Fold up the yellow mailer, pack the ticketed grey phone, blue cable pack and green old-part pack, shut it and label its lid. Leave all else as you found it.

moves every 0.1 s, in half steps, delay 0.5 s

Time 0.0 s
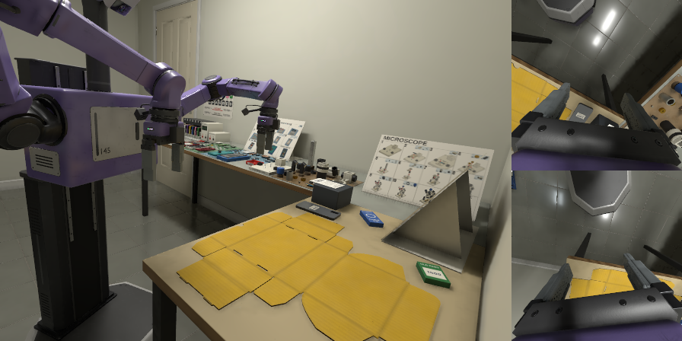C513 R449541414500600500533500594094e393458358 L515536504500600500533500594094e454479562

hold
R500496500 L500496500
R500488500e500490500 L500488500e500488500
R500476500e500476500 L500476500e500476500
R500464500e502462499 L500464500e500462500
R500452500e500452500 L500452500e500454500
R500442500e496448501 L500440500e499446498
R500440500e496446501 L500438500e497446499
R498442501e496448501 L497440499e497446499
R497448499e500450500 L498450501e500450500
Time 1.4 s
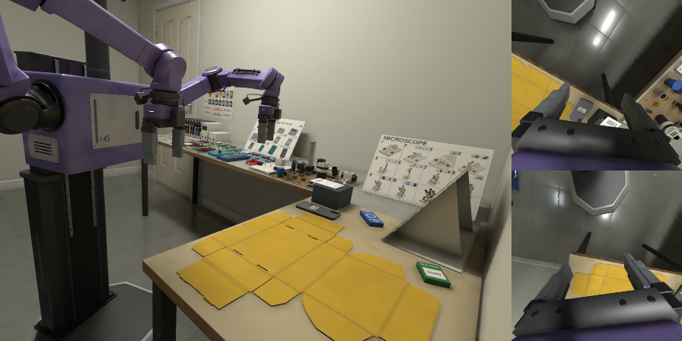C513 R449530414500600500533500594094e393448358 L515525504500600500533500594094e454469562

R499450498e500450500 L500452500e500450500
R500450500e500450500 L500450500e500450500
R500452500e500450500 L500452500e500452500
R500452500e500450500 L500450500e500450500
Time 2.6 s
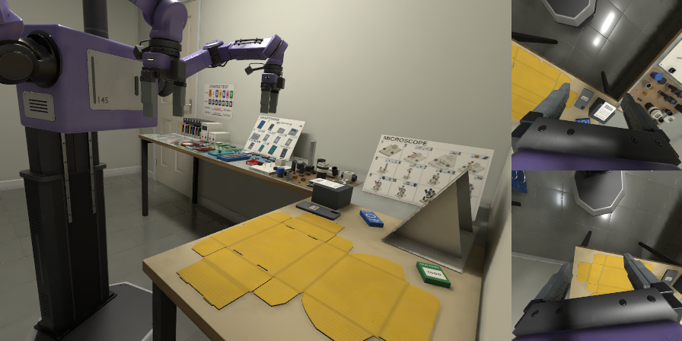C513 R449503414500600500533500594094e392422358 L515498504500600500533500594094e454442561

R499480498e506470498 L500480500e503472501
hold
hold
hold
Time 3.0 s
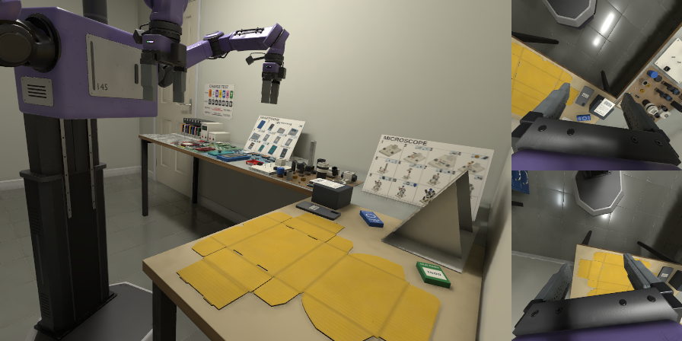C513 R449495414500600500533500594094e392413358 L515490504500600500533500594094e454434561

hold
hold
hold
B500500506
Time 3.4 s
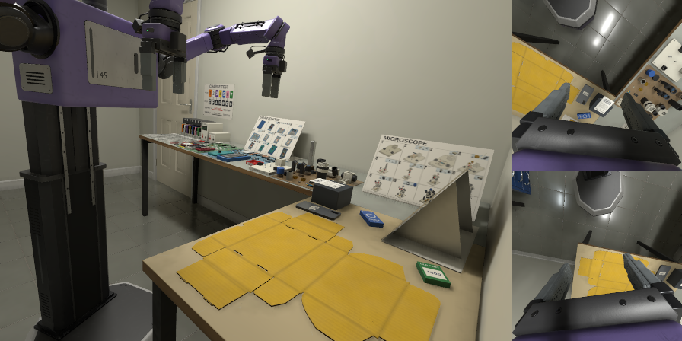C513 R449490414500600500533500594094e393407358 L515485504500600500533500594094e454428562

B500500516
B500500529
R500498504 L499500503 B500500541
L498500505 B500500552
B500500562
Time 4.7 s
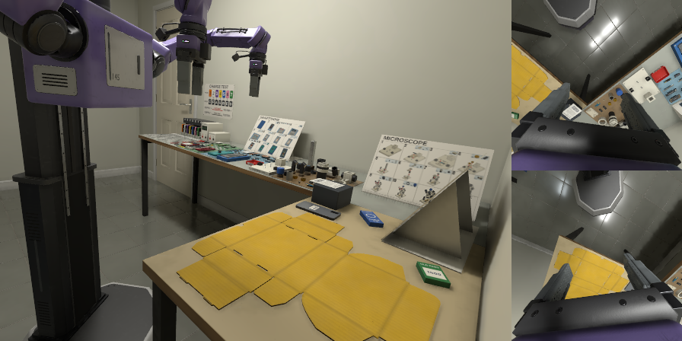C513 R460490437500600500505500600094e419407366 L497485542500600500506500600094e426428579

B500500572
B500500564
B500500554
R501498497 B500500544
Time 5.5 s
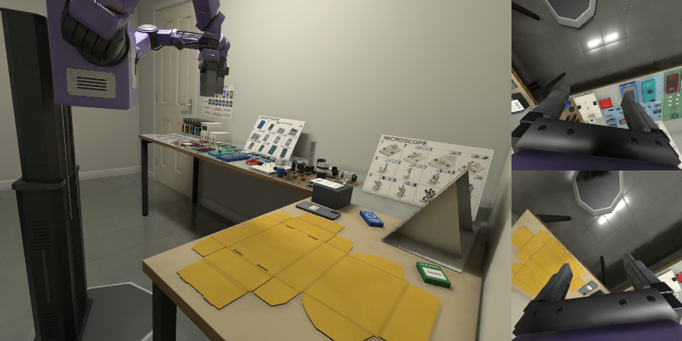C513 R462490476500600500463500593094e456407395 L452485586500600500463500593094e371428590

B519500499
B532500499
R510504505 B545500499
L511506507 B555500500
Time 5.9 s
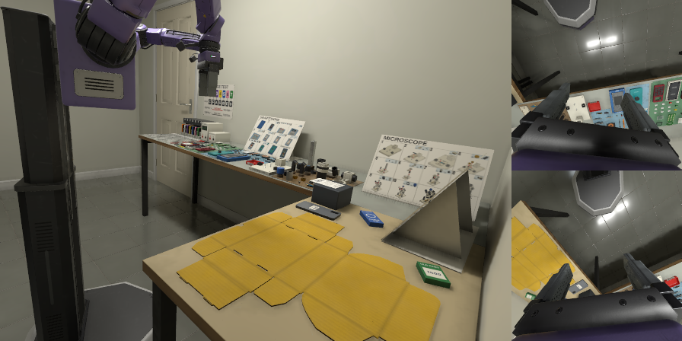C513 R461490483500600500456500590094e462407403 L442485592500600500456500590094e359428589

B563500500
B567500500
B570500500
B569500501
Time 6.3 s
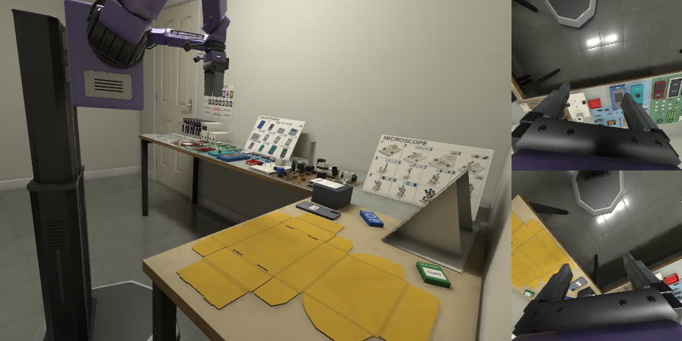C513 R468489485501600500456500590094e468407406 L449484595501600500456500590094e364428592

B566500501
B560500501
B551500500
B540500500
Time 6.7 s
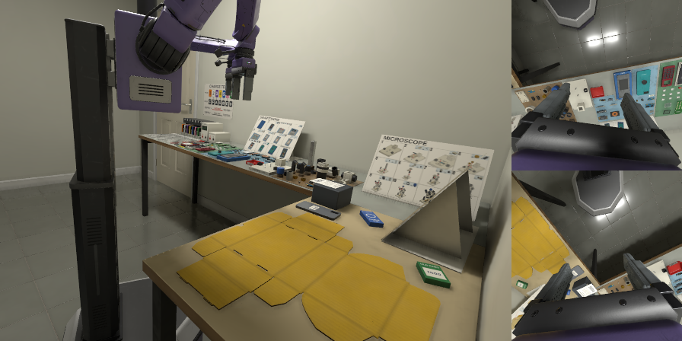C513 R492490497500600500456500590094e489407417 L473485607500600500456500590094e386428603

B528500500
B515500500
B504500497
B499500490
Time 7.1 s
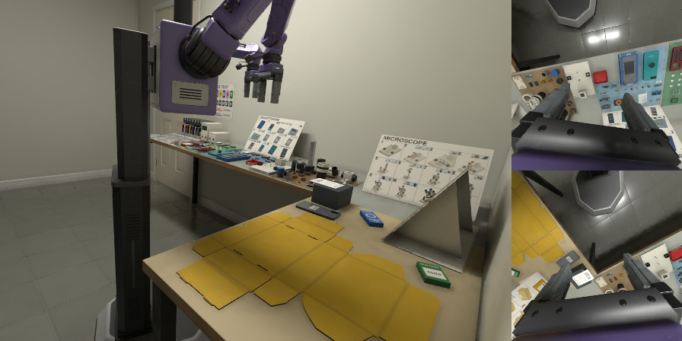C513 R515490509500600500455500590094e513407428 L496485619500600500456500590094e410428614

B498500480
L501498497 B498500470
B498500461
B497500453
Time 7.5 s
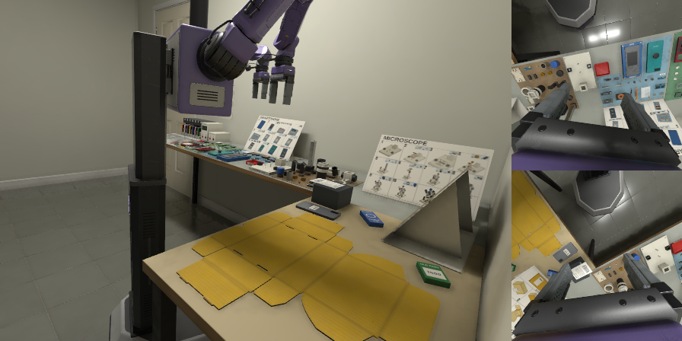C513 R524490514500600500455500590094e524407434 L505486623500600500456500590094e421428620

R501500497 L501500497 B497500444
B496500437
L499498496 B496500430
R499500498 B495500425
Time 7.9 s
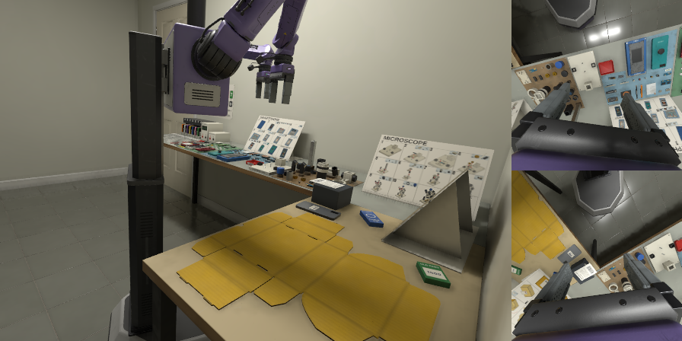C513 R524490508500600500461500592094e521407430 L511485618500600500461500592094e426428620

R499500498 B496500420
L502500499 B496500416
B495500413
B495500411
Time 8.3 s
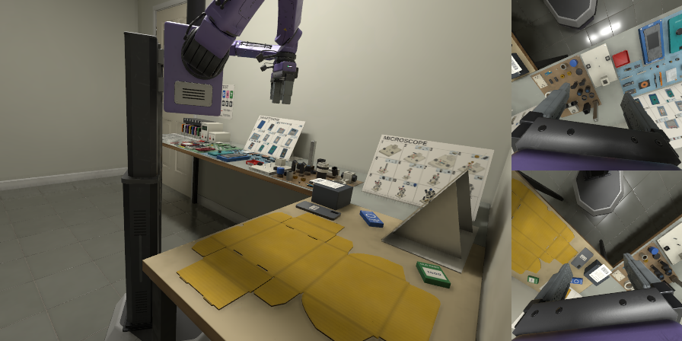C513 R524490493500600500476500597094e510407417 L529485604500600500476500597094e444428620

B495500411
B495500411
B495500413
R500500500 B495500415
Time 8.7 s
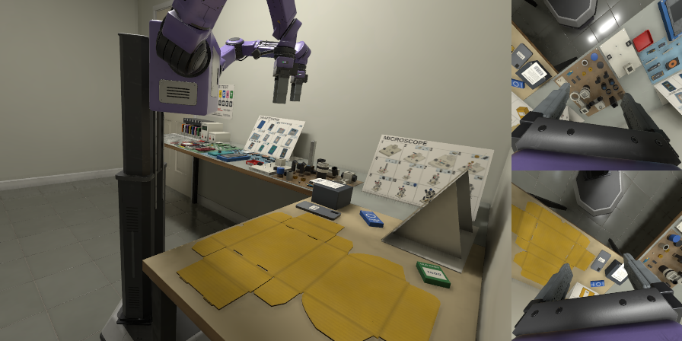C513 R520490473500600500498500600094e490407402 L551485579500600500498500600094e470428614

B495500419
B495500423
B496500429
B496500436
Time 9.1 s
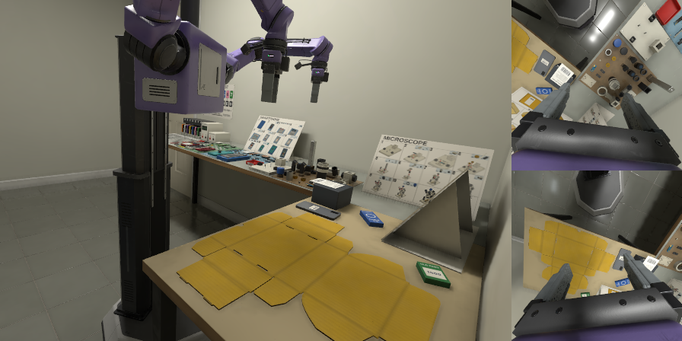C513 R510490452500600500523500597094e464407391 L566485548500600500523500597094e497428601

B497500444
L501500502 B497500452
B498500461
R501500502 L499500503 B498500470
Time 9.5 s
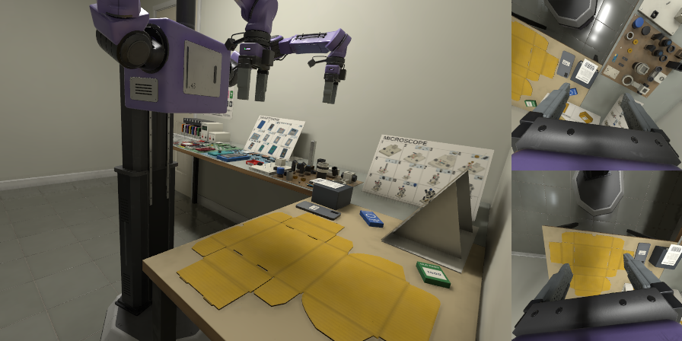C513 R498490436500600500544500590094e438407387 L574485517500600500544500590094e518428584

L500500504 B499500479
B499500489
R503500501 L501500504
hold
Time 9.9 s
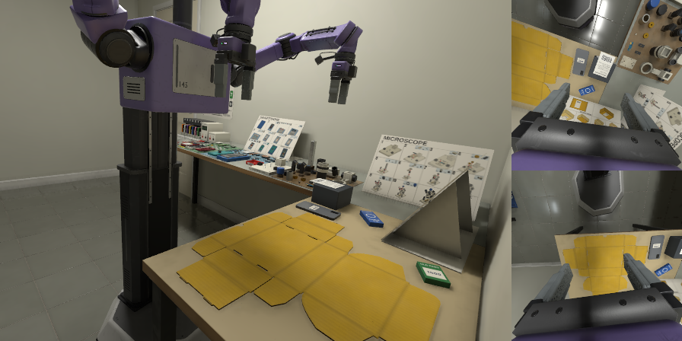C513 R487490426500600500557500582094e420407387 L575485495500600500557500582094e531428569

hold
hold
hold
R505516483 L500516487
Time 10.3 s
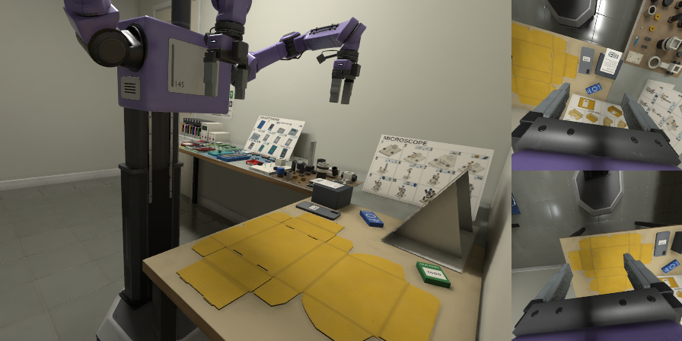C513 R483490424500600500561500579094e413407388 L574485488500600500561500579094e535428563

R513536467 L502536471
R523562442500502500500 L505566449500502500500
R531582422500504500460e529540464 L507586431500502500460
R535594410500504500460e533550458 L507600421500504500460
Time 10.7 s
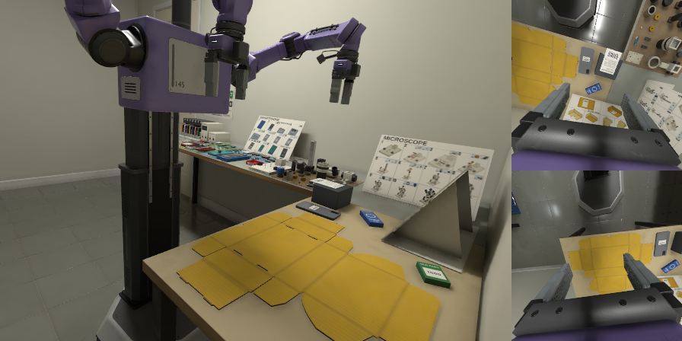C513 R484490424500600500561500579094e413407389 L574485489500600500561500579094e535428563

R536598406500504500460e535556457 L506604419500504500460
R536598408499504498460e536558463 L504604419497504499460
R534596408499502498463e536560465 L505604421497504499460
R535596410499502498500e536562470 L505604421
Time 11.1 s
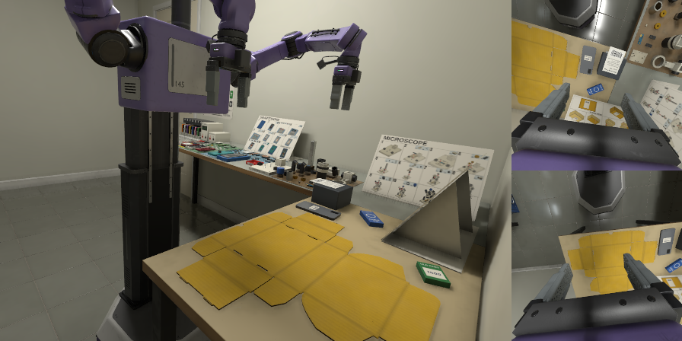C513 R486497418500600500561500579092e415409387 L574492484500600500562500579093e536428559

R534596408499502498500e536564472 L506604419
R536598408499504498500e538568475 L506606417497502499500
R536598406e538572477 L506606419497504499500
R536598408497504499500e540578481 L504606419
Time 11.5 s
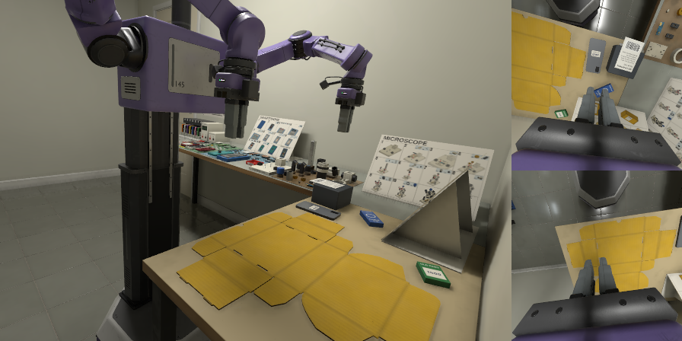C513 R493514402500600500563500577000e421418380 L576510470500600501563500577000e543430545

R536596408 L504604419497504499500
R537596410499504498500 L506604419
R537596410 L506602419499504498500
R536594412499504498500 L506600423e476600411
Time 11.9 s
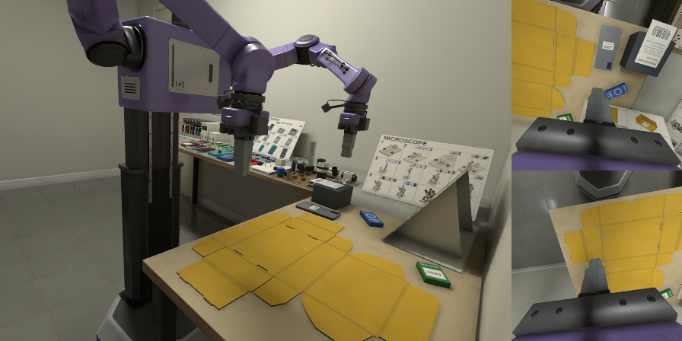C513 R499530386500600501565500576000e428430374 L577528456500600501564500576000e547437528

R533588417 L505594428
R526570433 L504576443497502499500
R519548454 L503552461
R512524474 L501526478
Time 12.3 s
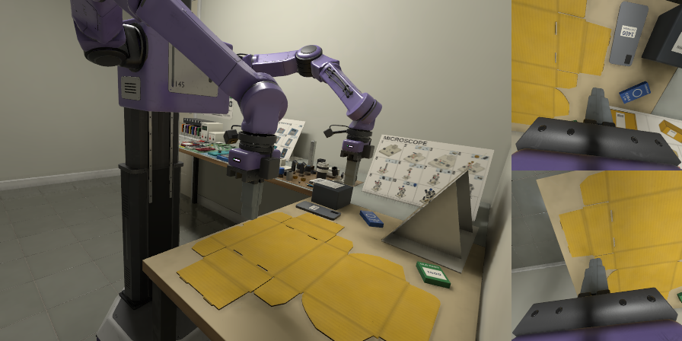C513 R505547371499600501566500575000e435444372 L578546442499600500566500575000e548450511

hold
L501502497
hold
hold
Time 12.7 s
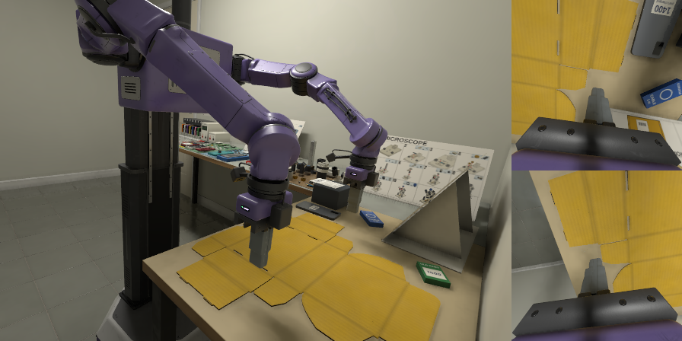C513 R511562357499600501567500574000e442459373 L579562431499600501567500574000e542467496

R500502500
R500510500e497514497 L500508500e501508502
R498524501e497528497 L500522500e501522502
R500534500e497538497 L500534500e501534502
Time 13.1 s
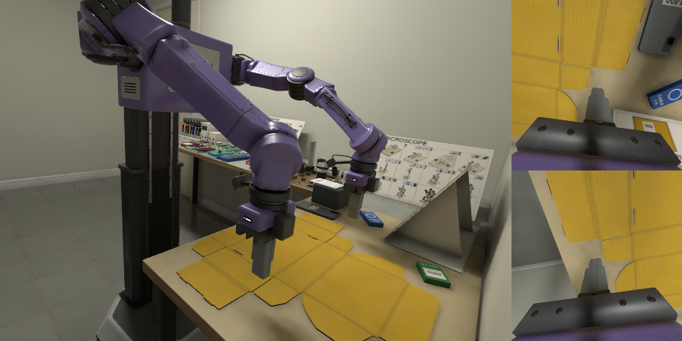C513 R512564355500600500567500574000e444463374 L579564429500600500567500574000e540472493

R500530500e499532498 L500532500e501532502
hold
hold
hold
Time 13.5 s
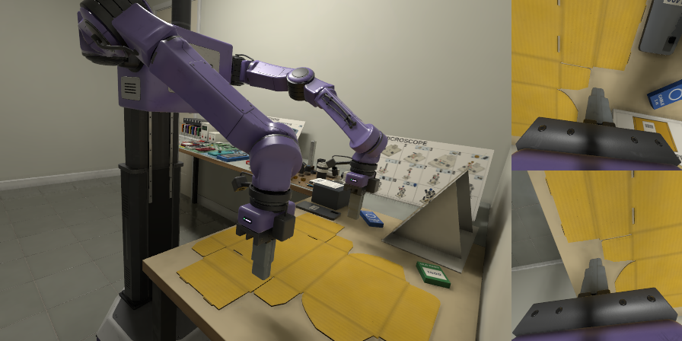C513 R512565355500600500567500574000e444463374 L579565429500600500567500574000e540472493

hold
R500502500
hold
R500506500 L500504500
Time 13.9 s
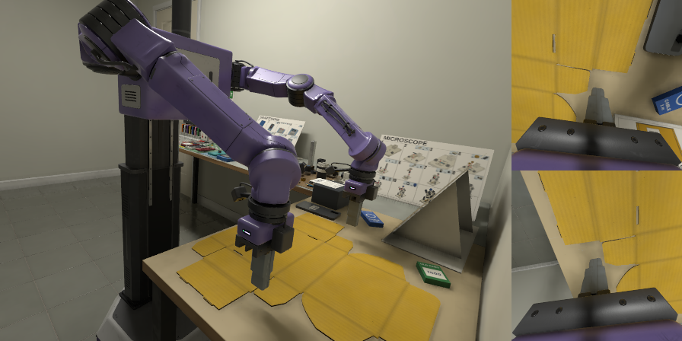C513 R512570355500600500567500574000e443469374 L579569429500600500567500574000e540477493

R498516501500502500500 L498516501
R499530503 L496530500
R498546501 L495548498
R500554500 L497554497
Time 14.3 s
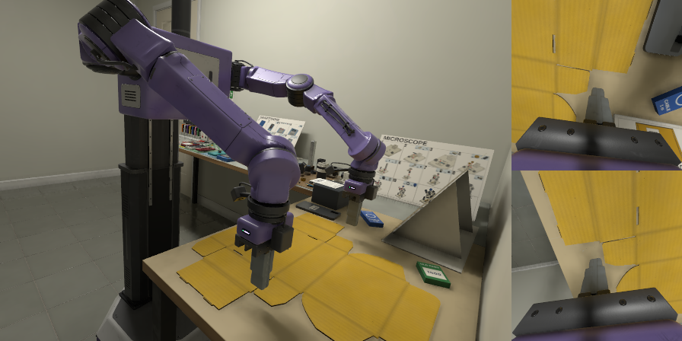C513 R512570355500600500567500574000e444469374 L579569429500600500567500574000e540477493

R498550501 L497550499
R501534502 L497534499
R505516507 L494518496
R510506509 L492506490
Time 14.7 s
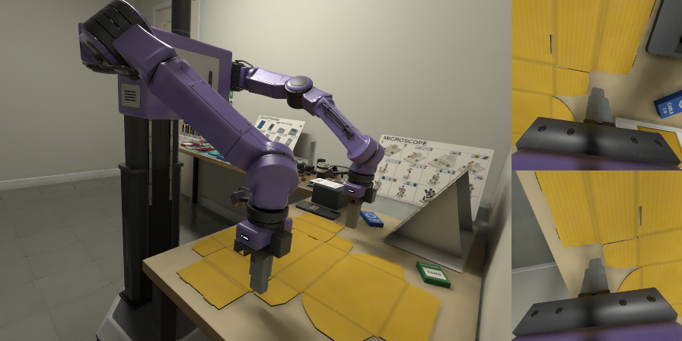C513 R511573355500600500568500574000e444471374 L579573429500600500567500574000e539479492

R514506514 L489504487
R513506512 L491506488
hold
R505502507 L493500494
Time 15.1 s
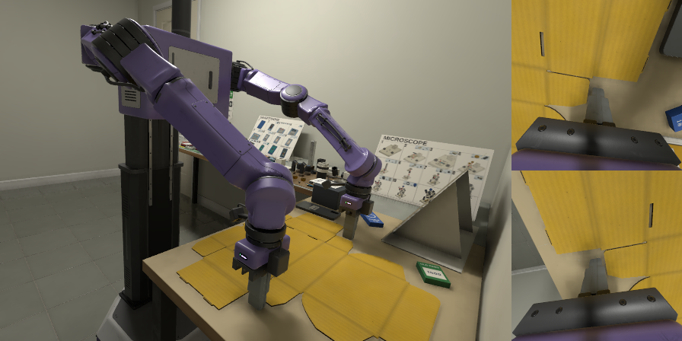C513 R511580355500600500568500573000e446476376 L578580428500600500567500574000e535487489

R502490512 L490490495
R500476517 L482474498
R494460530e483456483 L469458503
R493448543e480448482 L453448507
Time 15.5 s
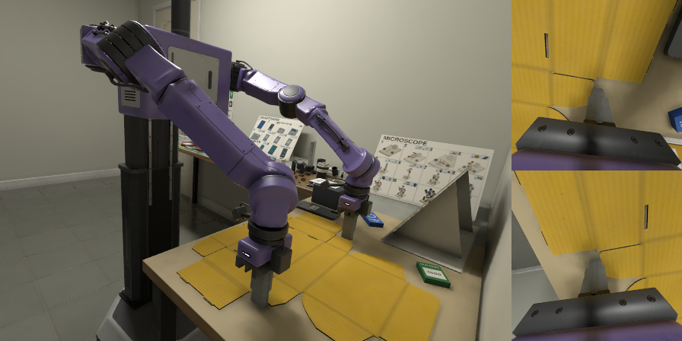C513 R512580357500600500568501573000e448477377 L577580427500600500567499574000e534488488

R496444557 L443446502
R508448561 L436450488e516442515
R527466567 L432466466
R546488573506500498500 L430488449498500505500
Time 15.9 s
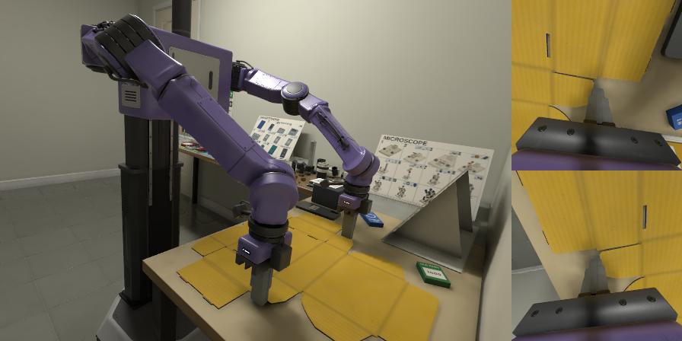C513 R512579357499600499568501573000e447475377 L577578428501600501567499574000e536485489

R561516578511498494500 L427516435492502512500
R562528564515500488500 L442530436486500514500
R556540560521500482500 L444542440480500520500
R547546553522500479500e501560504 L449548448478500521500
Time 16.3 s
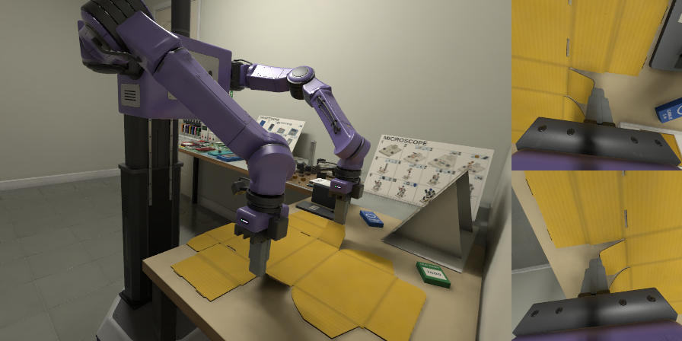C513 R511568365500600498568501573000e444465374 L569568428502600501567498574000e541471494

R535546538518500480500 L463546463481500518500
R523538521512500487500 L478536476487500511500
L491520488
R504508505 L497508497496500501500
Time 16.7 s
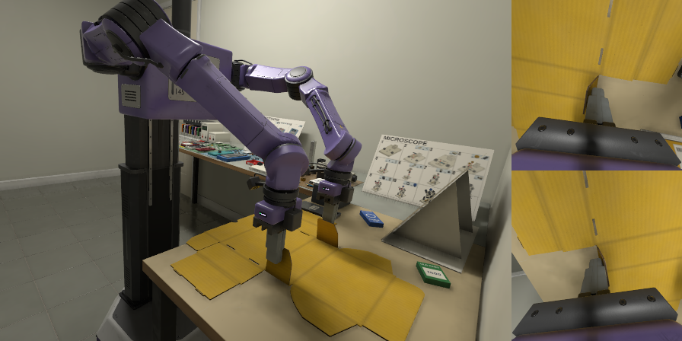C513 R520571377503600505568494574000e450466378 L557570418496600496567506574000e538472490

hold
hold
hold
hold
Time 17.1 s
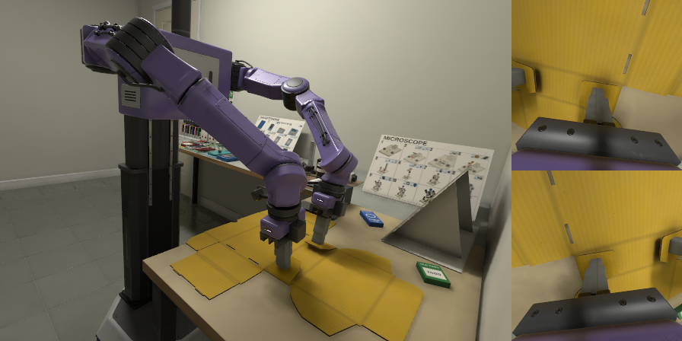C513 R526578383513598515566480572000e450475379 L551578411486598486566520572000e536481488

hold
hold
hold
hold
hold
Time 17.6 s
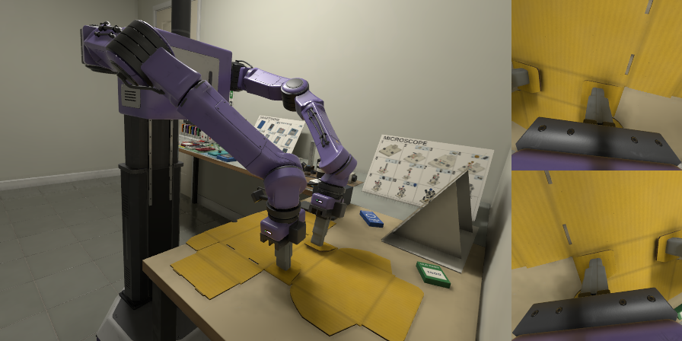C513 R526578384514598515566480572000e450476379 L551578411486598485566521572000e535481488

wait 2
R499484498499494498500 L505482502499508498500
R496462495499484496500 L508458504497518499500
R493428488496472495500 L515424507496530495500e528452530
R488408485493464494500 L514404510493538494500
R480412497492460495500 L507412508493544494500
R468432512488460496500e464446477 L495436504492546495500
R454464532482460498500 L483468500492548495500
R446486545478462498500 L478488498489546493500
R442500556476462498500 L475498496489546493500
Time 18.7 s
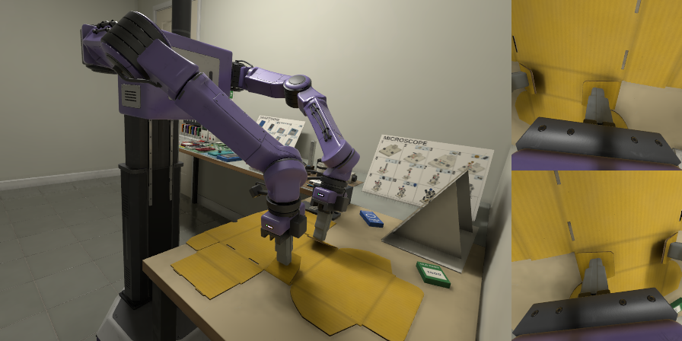C513 R526573383514598515560479577000e449472377 L552572412486598485572521566000e538477490

R439502561474462499500e496450508 L471502498488546496500
R440502563474462499500e502454512 L471502498488546496500
R440504563474462499500 L471504498488546496500
R444504563476462498500 L473504495489546493500
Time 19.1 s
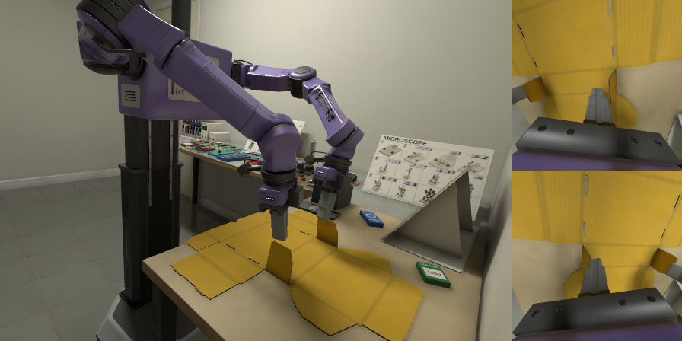C513 R521560384514598511539484590000e442462373 L552560413486598484588520543000e542470495

R447506564476462498500 L473508495489548493500e502516506
R454510566474462499500 L473510495489548493500e502522506
R457514567474462499500 L473516497489546493540
R464516571474462499500e550496543 L477520496489546493540
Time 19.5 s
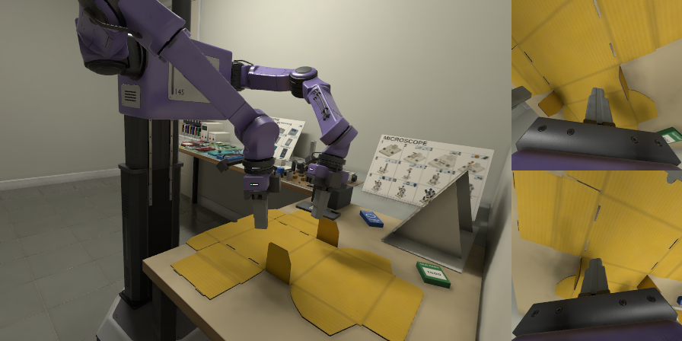C513 R511560394514599499517498598000e441453374 L547560412484597481597519516000e543470497

R471520571474464499500e555506546 L478528498489546493540
R478524574473464497500e562518554 L479536495488546492540
R483528576473464497500 L482544496488546492527
R489530581475462496500 L483550495488544492500
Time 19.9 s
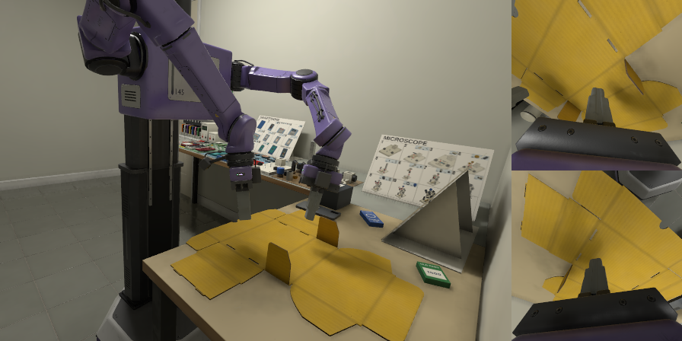C513 R501561405518598488494513599000e445446379 L543561411482596480598515486000e543473498

R494532583475462496500 L485550495488542492500
R499536584473462497500 L488542496491532493500
R501536583473464497500e556562584 L492530496493522494500
R502536580475464496500e541576559 L497524499497512497500
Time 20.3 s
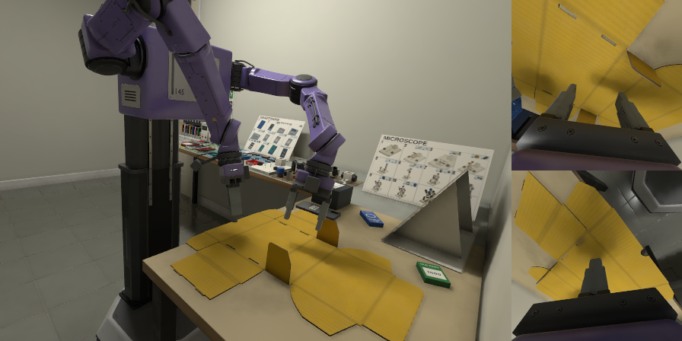C513 R496564417522595477473529592000e454446387 L539565410480596479590510458080e543477498

R501532577478468498500e525588533 L498526501
R501526559482474498500e516578526 L499524498
R501518542487482499500e508556516 L499520498
R501510521493490498500 L500514500
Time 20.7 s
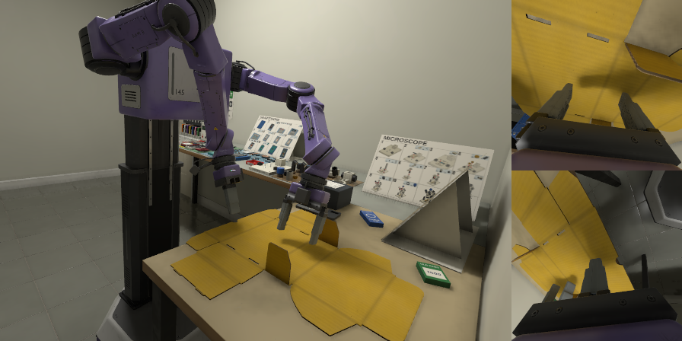C513 R494570431531590469454543578000e466452401 L536574410479595477577502437085e541483497

L500514500
hold
hold
hold
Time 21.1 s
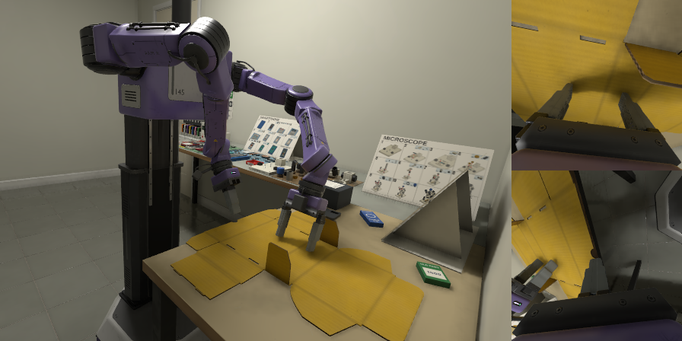C513 R495576444539584463441553561000e472466410 L536578409479595477574500432085e539486496

hold
hold
R502502495
hold
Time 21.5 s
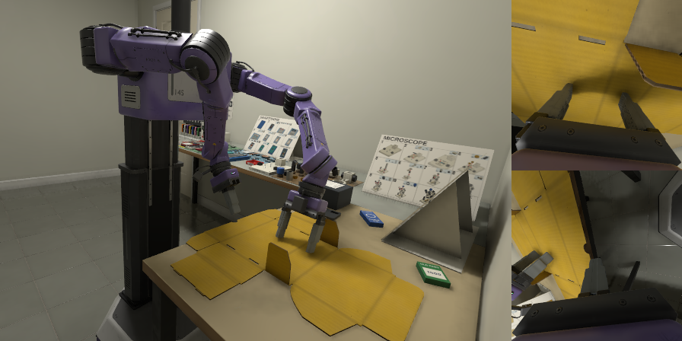C513 R495577447541583462439556556000e473469411 L536579409479595477574500432085e539487495

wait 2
R504516499e495528491
R506532498e489552483
R512542493e483566472
R517540487e481560471
R521524482e484536474
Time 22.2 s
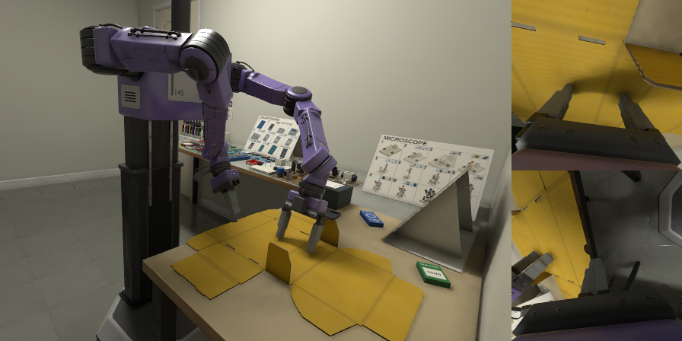C513 R495577447541583462439556556000e472469411 L536579409479595477574500432085e539487495

R521510482e489516481
R516490486
R510472492
R509454490
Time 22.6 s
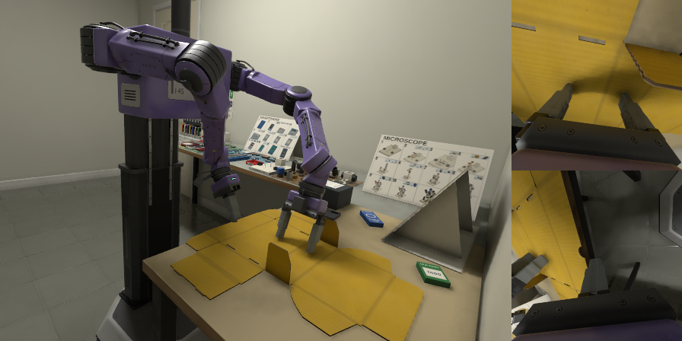C513 R496582446541583462439556556000e471476409 L536579409479595477574500432085e539487495

R516444486
R530438472504500494500
R545438460510500488500e481434460
R554450450518500480500e465450440
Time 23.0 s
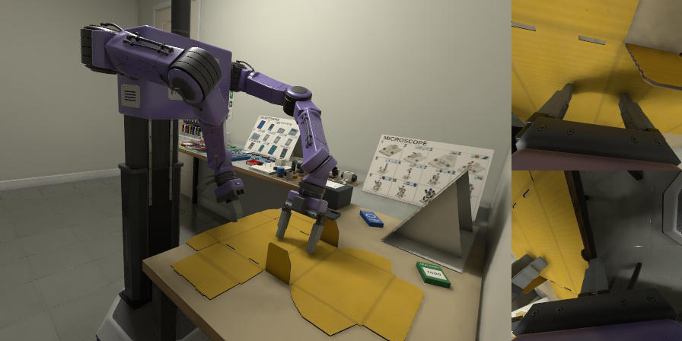C513 R499583444541583462439556556000e469480405 L536579409479595477574500432085e539487495

R557466447524500474500e455464429
R553486448530502472500e447492426
R553496448531502469500e444508429
R547512453531502469500e445526437 Le497506497
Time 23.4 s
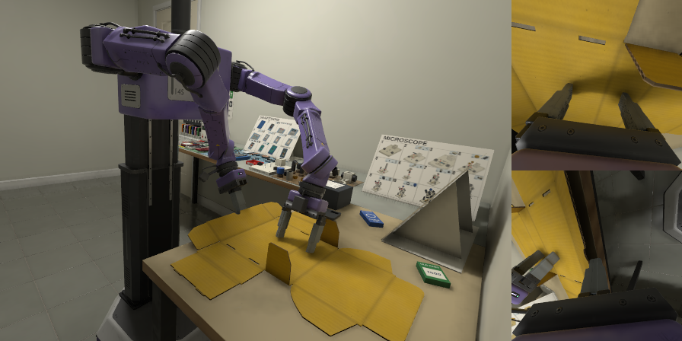C513 R501574442542583464439555557000e468473402 L536578409479595477574500432085e539487495

R540520458528502473500
R530522465522500479500
R521520475516500486500
R512512485
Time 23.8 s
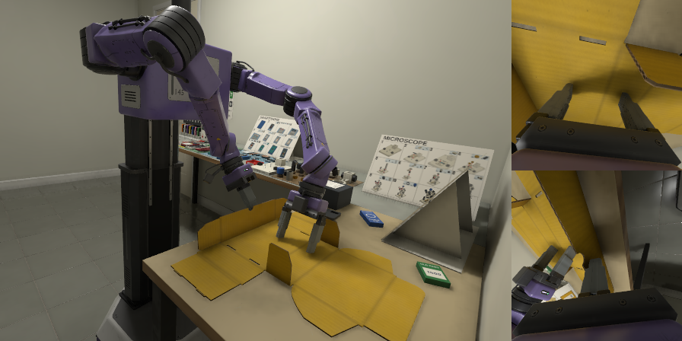C513 R510568434554581477447554565000e462466391 L536579409479595477574500433085e539487495

R507508489503502497500
R505506492
hold
hold
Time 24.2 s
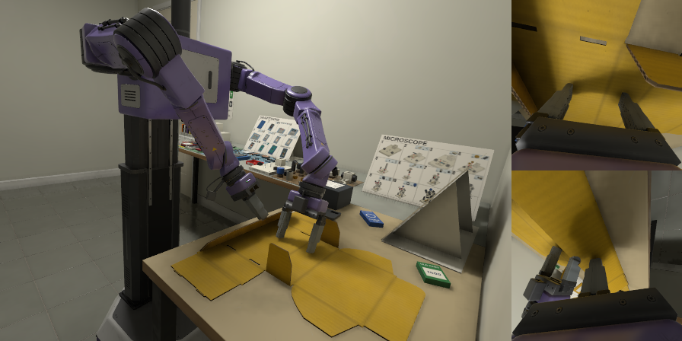C513 R516571428566575490455550574000e453471381 L536579409479595477574500433085e539487495

hold
hold
hold
hold
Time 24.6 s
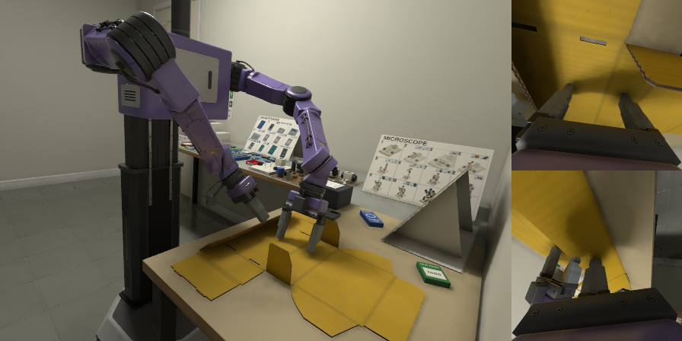C513 R517571428568573492456549575000e451473379 L536579409479595477574500433085e539487495

hold
hold
hold
hold
